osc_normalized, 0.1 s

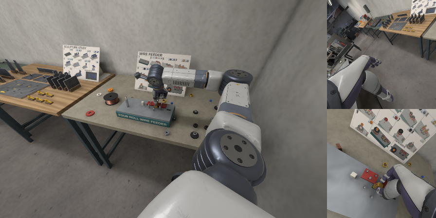R 467 -513 82, 2 19 -98, 30 -94 -18, 1, tips 16 34 124, 16 56 125, 6 45 63, -10 42 56, -22 42 51. L 514 366 575, 0 0 -100, -100 0 0, 96, tips 15 12 123, 21 -106 124, 4 -106 125, -13 -107 122, -28 -104 102. Base. Head -55 40. Camera 99 -70 508, 45 -63 -64, -81 -58 0

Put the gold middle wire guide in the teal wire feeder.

[0.001, 0.012, -0.001, -0.078, 0.011, -0.001, 1.00, 0.000, 0.000, 0.000, 0.000, 0.000, 0.000, 0.000, 0.000, 0.000, 0.000, 0.000, 0.000, 0.000, 0.000, 0.000, 0.000, 0.000, 0.000, 0.000, 0.000, 0.000, -1.00, 0.000, 0.000, 0.000, 0.000, 0.000, 0.000, 0.000, 0.000, 0.000, 0.000, 0.000, 0.000, 0.000, 0.000, 0.000, 0.000, 0.000, 0.000, 0.000, 0.000]
